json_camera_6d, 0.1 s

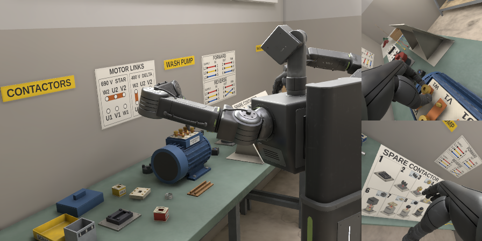R 459 -118 1629, 7 97 23, -50 -17 85, 81, tips 13 -10 103, 18 89 104, 3 90 105, -11 90 102, -24 88 86. L 47 30 1572, 5 97 23, -73 19 -66, 10, tips 14 -24 104, 13 -55 106, 6 -38 52, -9 -35 47, -18 -35 42. Base. Camera 599, -7 -97 -23
{"right": {"position": [0.459, -0.118, 1.629], "rotation": [-0.865, 0.172, -0.471, -0.497, -0.169, 0.851], "gripper": 0.081, "thumb": [0.013, -0.010, 0.103], "index": [0.018, 0.089, 0.104], "middle": [0.003, 0.090, 0.105], "ring": [-0.011, 0.090, 0.102], "little": [-0.024, 0.088, 0.086]}, "left": {"position": [0.047, 0.030, 1.572], "rotation": [0.683, 0.133, -0.719, -0.729, 0.189, -0.658], "gripper": 0.010, "thumb": [0.014, -0.024, 0.104], "index": [0.013, -0.055, 0.106], "middle": [0.006, -0.038, 0.052], "ring": [-0.009, -0.035, 0.047], "little": [-0.018, -0.035, 0.042]}, "base": [0.000, 0.000, 0.000]}

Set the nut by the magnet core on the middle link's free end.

{"right": {"position": [0.459, -0.118, 1.629], "rotation": [-0.865, 0.171, -0.471, -0.497, -0.169, 0.851], "gripper": 0.081, "thumb": [0.013, -0.010, 0.103], "index": [0.018, 0.089, 0.104], "middle": [0.003, 0.090, 0.105], "ring": [-0.011, 0.090, 0.102], "little": [-0.024, 0.088, 0.086]}, "left": {"position": [0.048, 0.030, 1.570], "rotation": [0.973, -0.006, -0.230, -0.222, 0.243, -0.944], "gripper": 0.013, "thumb": [0.014, -0.022, 0.104], "index": [0.013, -0.058, 0.106], "middle": [0.006, -0.038, 0.054], "ring": [-0.009, -0.035, 0.048], "little": [-0.018, -0.035, 0.043]}, "base": [0.000, 0.000, 0.000]}
